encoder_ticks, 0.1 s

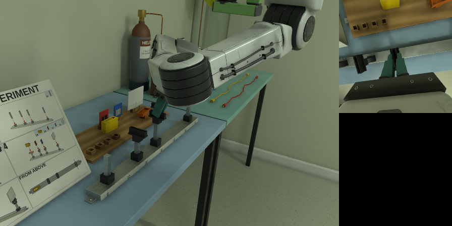R joints -75 75 100 134 -55 -83 120, 679 37 145, 34 0 -94, 0 -100 0, 11. Torso joints 469. Base. Camera 209 901 541, 41 -83 -37, -88 -47 8
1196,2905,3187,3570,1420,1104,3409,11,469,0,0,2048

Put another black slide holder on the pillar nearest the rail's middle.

1194,2901,3196,3567,1428,1108,3410,8,469,0,0,2048
